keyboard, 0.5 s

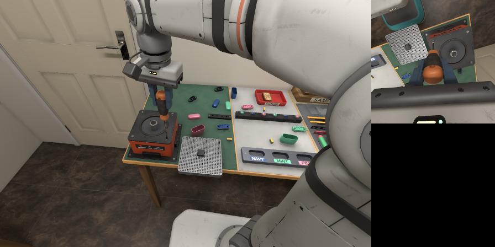R -66 312 363, 0 100 -1, -94 0 33, 31. Base. Head 8 48. Camera 580, 0 74 67, 100 0 0

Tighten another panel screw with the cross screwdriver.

> d2 s2 e43 x9
